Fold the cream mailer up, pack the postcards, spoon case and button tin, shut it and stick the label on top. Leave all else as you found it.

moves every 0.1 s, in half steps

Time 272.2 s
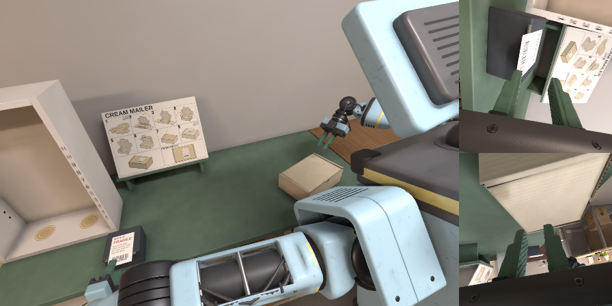C535 R597648458442571460557500418022e680614423 L401659335476526593493403525034e468587281

L484536525e520586438
L487532529500500500500
L486524534
L485520540499500502488
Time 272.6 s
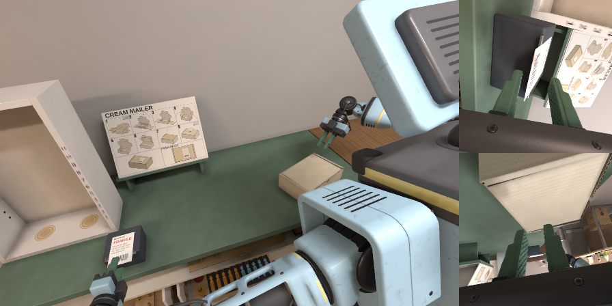C535 R597648458442571460557500418022e680614423 L399665340476526594493403525034e472605271

L490514531
L496508516
hold
hold
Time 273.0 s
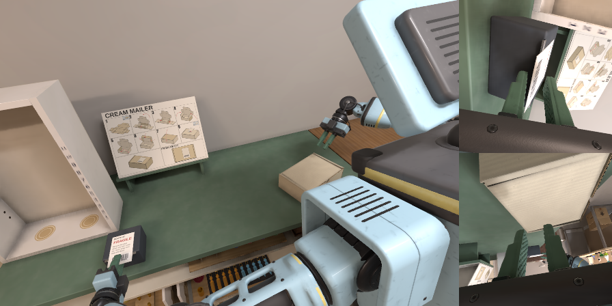C535 R597648458442571460557500418022e680614423 L397667345476526593494403525022e472610273

L500500500500500500478
L500498500
hold
hold
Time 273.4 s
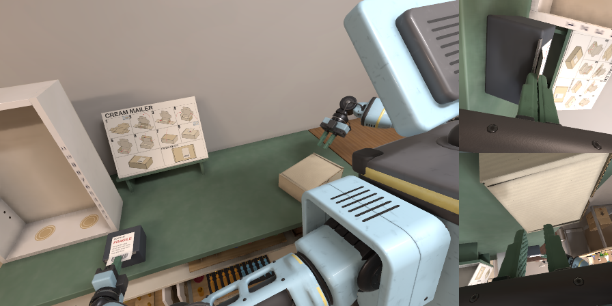C535 R597648458442571460557500418022e680614423 L397665345475525594493403524000e472610273

L501508498
hold
hold
L502498496e493484501
